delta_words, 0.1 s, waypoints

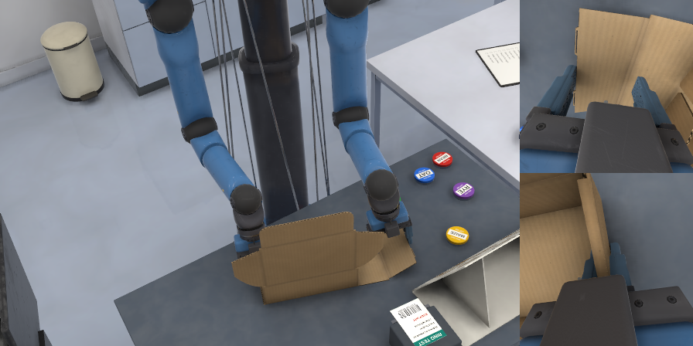R -147 1388 1049, 6 93 -37, -99 -1 -16, 13. L 200 1366 1116, 15 99 2, -98 15 -17, 78. Base. Camera 1412, -7 69 72, 99 11 0

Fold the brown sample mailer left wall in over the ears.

R right 1 down 7 tipaway 1 tipright 1 close 6 L left 22 up 25 near 4 tipnear 1 tipleft 10 close 2 B500500500
